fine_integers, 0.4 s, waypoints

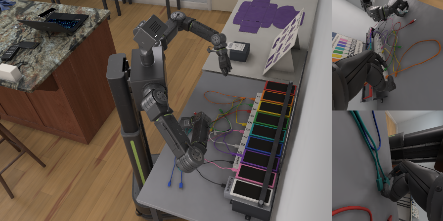R 204 -80 1, 6 56 -83, -99 12 0, 4, tips 14 27 90, 15 51 92, 6 37 54, -8 34 49, -18 34 44. L 473 181 141, 34 -6 -94, 18 98 0, 15, tips 14 -20 91, 14 -59 92, 6 -37 62, -8 -34 56, -17 -33 50. Base. Camera 199 -1282 1370, -5 70 -71, 99 -4 -11
20440,-7976,120,-17568,19788,5412,428,1448,2710,9045,1502,5122,9158,573,3676,5367,-809,3392,4864,-1780,3382,4416,47286,18084,14103,2455,27765,-446,1524,1405,-1984,9067,1399,-5885,9154,555,-3651,6187,-800,-3362,5552,-1741,-3291,5011,0,0,0

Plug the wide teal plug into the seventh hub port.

20417,-7975,4591,-17569,19786,5420,0,1586,4342,8072,1852,3391,8056,571,3863,5154,-806,3563,4606,-1805,3564,4197,47310,18072,14095,2453,27764,-461,1510,1400,-2003,9067,1374,-5919,9144,556,-3652,6196,-807,-3369,5490,-1769,-3292,4957,19,-12,-6
